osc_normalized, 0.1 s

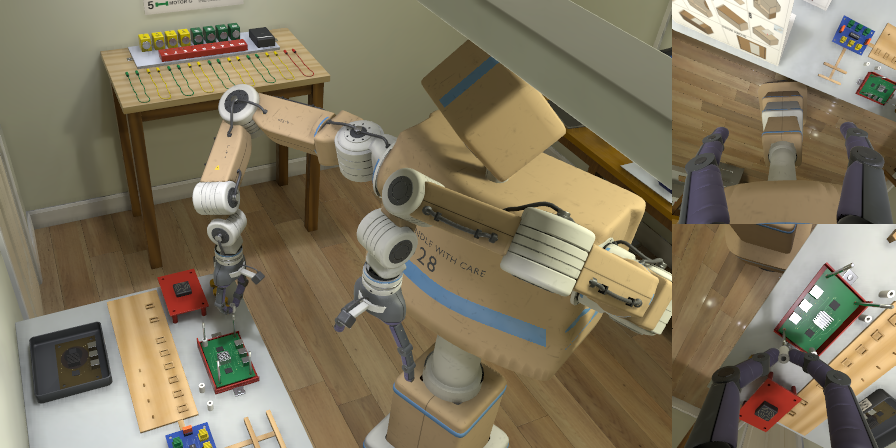R 201 -482 940, 0 0 -100, 98 19 0, 7, tips 0 -12 145, 0 11 146. L 284 -21 1233, 0 0 -100, 0 -100 0, 126, tips 0 75 146, 0 -74 147. Base. Camera 915 409 2095, -60 -50 -62, -67 74 5

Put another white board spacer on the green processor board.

[-0.001, 0.006, -0.012, 0.000, 0.000, 0.000, 1.00, 0.000, 0.000, 0.000, 0.000, 0.000, 0.000, -0.003, 0.000, 0.001, 0.000, 0.000, 0.000, -1.00, 0.000, 0.000, 0.000, 0.000, 0.000, 0.000, 0.000, 0.000, 0.000]
